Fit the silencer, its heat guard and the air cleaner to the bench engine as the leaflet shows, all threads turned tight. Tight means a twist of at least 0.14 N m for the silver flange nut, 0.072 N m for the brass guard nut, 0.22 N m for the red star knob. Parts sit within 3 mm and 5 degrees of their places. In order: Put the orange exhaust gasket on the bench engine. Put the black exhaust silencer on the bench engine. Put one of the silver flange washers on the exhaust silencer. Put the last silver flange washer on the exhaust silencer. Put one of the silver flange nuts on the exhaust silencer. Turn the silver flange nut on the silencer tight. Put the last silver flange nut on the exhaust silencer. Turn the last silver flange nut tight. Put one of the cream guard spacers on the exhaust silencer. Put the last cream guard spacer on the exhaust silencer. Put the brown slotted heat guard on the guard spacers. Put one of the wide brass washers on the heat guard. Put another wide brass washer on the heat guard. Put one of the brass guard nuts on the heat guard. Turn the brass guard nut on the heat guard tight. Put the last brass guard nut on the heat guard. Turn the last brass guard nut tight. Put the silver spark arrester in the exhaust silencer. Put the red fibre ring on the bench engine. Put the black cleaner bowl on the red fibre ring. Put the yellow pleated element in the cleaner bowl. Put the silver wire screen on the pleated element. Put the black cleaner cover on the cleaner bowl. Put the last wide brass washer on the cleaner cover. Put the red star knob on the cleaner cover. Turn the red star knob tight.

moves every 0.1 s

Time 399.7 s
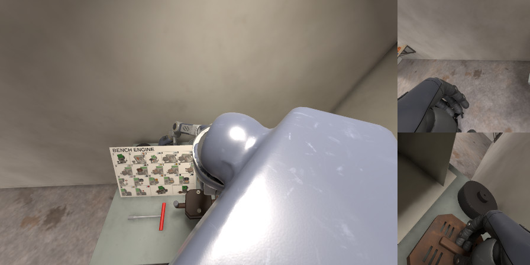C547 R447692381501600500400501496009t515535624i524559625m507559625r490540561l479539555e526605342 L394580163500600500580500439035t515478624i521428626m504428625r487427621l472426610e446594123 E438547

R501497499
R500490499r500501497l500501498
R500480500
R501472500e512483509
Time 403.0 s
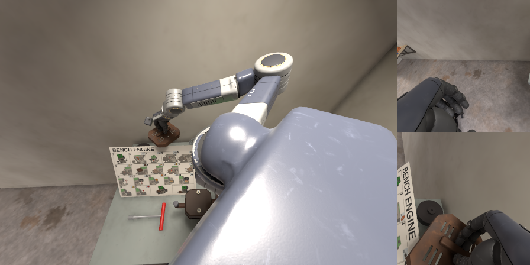C547 R460619360501600500426501567009t515535624i524559625m507559626r490542556l478542551e554544343 L394580163500600500580500439035t515478624i521428626m504428625r487427621l472426610e446593123 E438547

R496475490e503506500
R490471481e496507505
R485471472e487503509
R482474466e479505513
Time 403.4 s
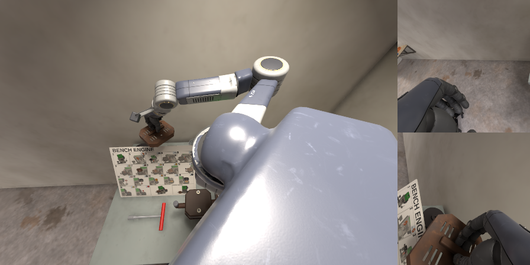C547 R454607351501600500426501567009t515535624i524560625m507559626r490542556l478542551e552547345 L393580163500600500580500439035t515478624i521428626m504428625r487427621l472426610e446594123 E438547

R481478465e472501514
R480481464500500501500e466504515
R480482463e462503515
R480484462e454504514
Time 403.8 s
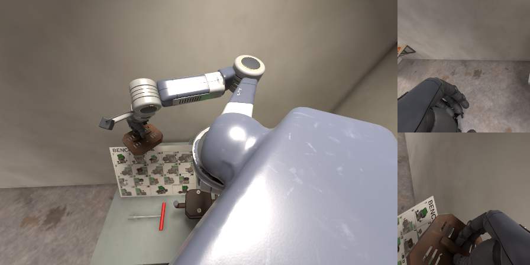C547 R445598335500600500426500567009t515535624i524560625m507559626r490542556l478542551e539548351 L394580163500600500580500439035t515478624i521428626m504428625r487427621l472426610e446594123 E438547

R479486461e447507513
R479487461e443508509
R479488462e442506504
R479490461e441502498
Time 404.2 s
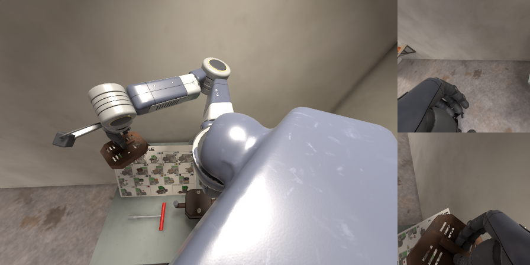C547 R435593318500600500426500567009t515535624i524560625m507559626r490542556l478542551e514551355 L394580163500600500580500439035t515478624i521428626m504428625r487427621l472426610e446594123 E438547

R479491461
R479492461
R479494460e450482481
R479497461e455480478
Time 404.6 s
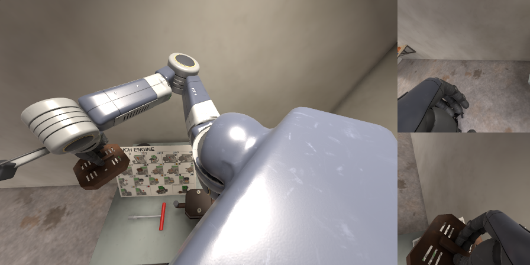C547 R426591302500600500426500567009t515535624i524560625m507559626r490542556l478542551e490546349 L394580163500600500580500439035t515478624i521428626m504428625r487427621l472426610e446593123 E438547

R481500464e459488477
R486505472e468498482
R491508482500500501500e479502487
R497506492
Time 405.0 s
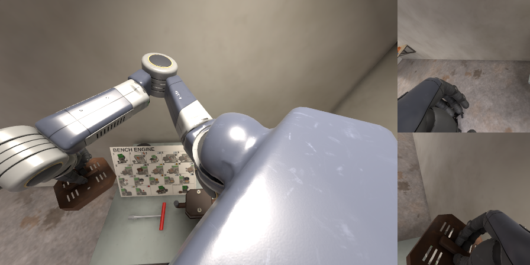C547 R419594289500600500426500567009t515535624i524560625m507559626r490542556l478542551e476543341 L394580163500600501580500439035t515478624i521428626m504428625r487427621l472426610e447593123 E438547

hold
hold
hold
hold
hold
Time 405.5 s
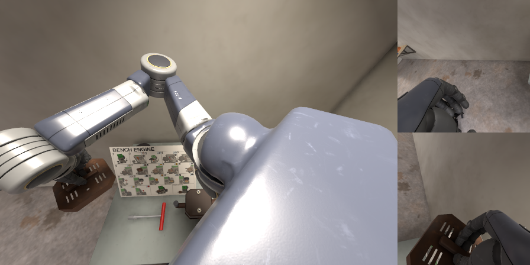C547 R419594289500600500426499567009t515535624i524560625m507559626r490542556l478542551e475544341 L394580163500600500580500439035t515478624i521428626m504428625r487427621l472426610e446593123 E438547

Rt502513496m499491496r500501500
R501499501
hold
hold
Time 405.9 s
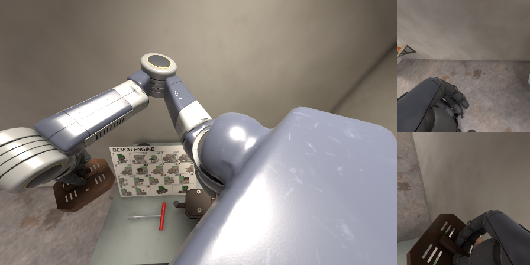C547 R419594289500600500426500567009t516535624i524560625m506558625r490543556l478542551e475544341 L394580163500600501580500439035t515478624i521428626m504428625r487427621l472426610e446593123 E438547

hold
B498498497
B494493490
B487486480
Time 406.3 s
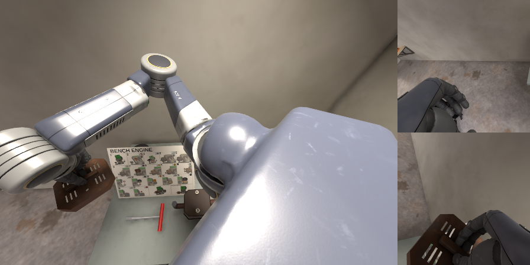C547 R419594290500600500426500567009t516535624i524560625m506558625r490543556l478542551e475544341 L394581163501600501580500439035t515478624i521428626m504428625r487427621l472426610e448593123 E438547

B480480469
Rt500514495m500493496 B474473459
B469468450
B463463443
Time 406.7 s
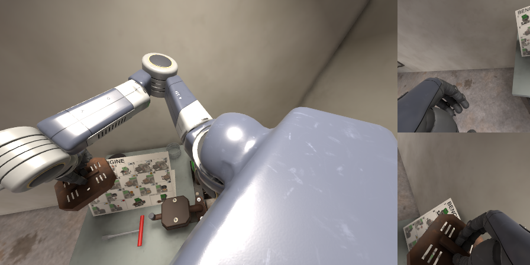C547 R419594290500600500426500567009t516535624i524560625m507559625r490543556l478542551e471544339 L395580163500600500579500439035t515478624i521428626m504428625r487427621l472426610e447593120 E438547

B459460437
R502498499 B456457432
B454455428
B452454426
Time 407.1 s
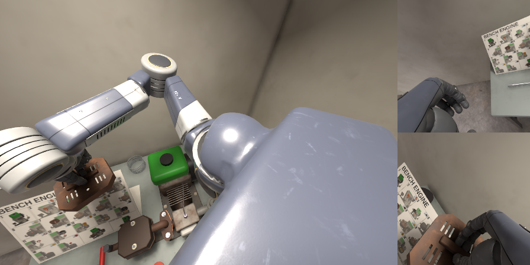C547 R419594289500600500426500567009t516535624i524560625m507559625r490543556l478542551e469544338 L394580163501600500579500439035t515478624i521428626m504428625r487427621l472426610e447593119 E438547

B452454426
B453455428
B455456431
B458459436
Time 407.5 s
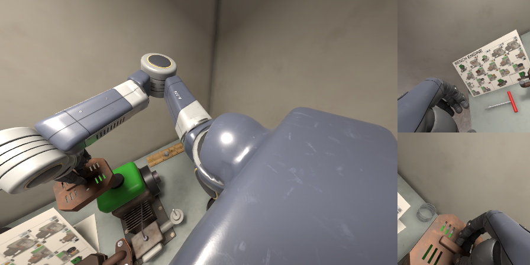C547 R419594289499600500426500567009t516535624i524560625m507559625r490543556l478542551e475544340 L394580163500600500579500439035t515478624i521428626m504428625r487427621l472426610e446593122 E438547

B463463442
B468468449
B473473457
B479478466
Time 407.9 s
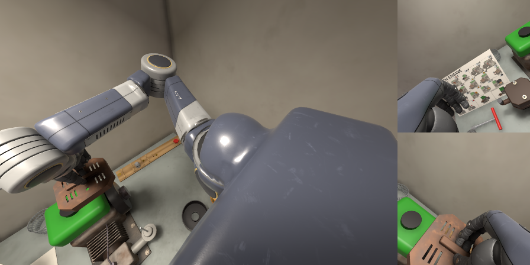C547 R418594289499600500426500567009t516535624i524560625m507559625r490543556l478542551e471544339 L393580163500600500580500439035t515478624i521428626m504428625r487427621l472426610e445593121 E438547

B486484476
B492492487
hold
hold
